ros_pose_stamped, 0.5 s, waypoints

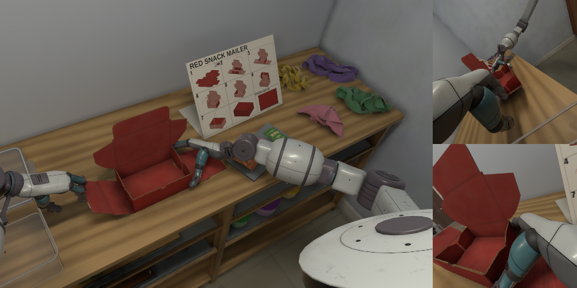R 787 -73 25, -7 81 -58, 100 9 0, 119, tips 21 -26 145, 30 138 147, 7 137 149. L 769 295 113, 7 -21 -97, 0 98 -21, 47, tips 22 -23 153, 30 -90 155, 6 -91 154. Base. Camera 115 306 1034, 52 -41 -75, -53 -84 10
right_pose: {position: {x: 0.7870, y: -0.0729, z: 0.0248}, orientation: {x: -0.599, y: -0.655, z: -0.310, w: 0.340}}
right_gripper: {position: 0.1190}
right_thumb: {thumb_x: 0.0212, thumb_y: -0.0256, thumb_z: 0.1448}
right_index: {index_x: 0.0304, index_y: 0.1384, index_z: 0.1475}
right_middle: {middle_x: 0.0068, middle_y: 0.1373, middle_z: 0.1487}
left_pose: {position: {x: 0.7688, y: 0.2951, z: 0.1133}, orientation: {x: -0.002, y: 0.994, z: -0.107, w: 0.036}}
left_gripper: {position: 0.0470}
left_thumb: {thumb_x: 0.0217, thumb_y: -0.0227, thumb_z: 0.1534}
left_index: {index_x: 0.0296, index_y: -0.0896, index_z: 0.1546}
left_middle: {middle_x: 0.0057, middle_y: -0.0905, middle_z: 0.1543}
base: {forward: 0.0000, left: 0.0000, turn_left: 0.000}

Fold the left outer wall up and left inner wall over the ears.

right_pose: {position: {x: 0.7869, y: -0.0728, z: 0.0235}, orientation: {x: -0.600, y: -0.654, z: -0.307, w: 0.342}}
right_thumb: {thumb_x: 0.0204, thumb_y: -0.0183, thumb_z: 0.1468}
right_index: {index_x: 0.0297, index_y: 0.1273, index_z: 0.1515}
right_middle: {middle_x: 0.0047, middle_y: 0.1357, middle_z: 0.1492}
left_pose: {position: {x: 0.7696, y: 0.3070, z: 0.1065}, orientation: {x: -0.001, y: 0.995, z: -0.092, w: 0.046}}
left_gripper: {position: 0.0444}
left_thumb: {thumb_x: 0.0217, thumb_y: -0.0253, thumb_z: 0.1533}
left_index: {index_x: 0.0298, index_y: -0.0903, index_z: 0.1546}
left_middle: {middle_x: 0.0057, middle_y: -0.0900, middle_z: 0.1543}
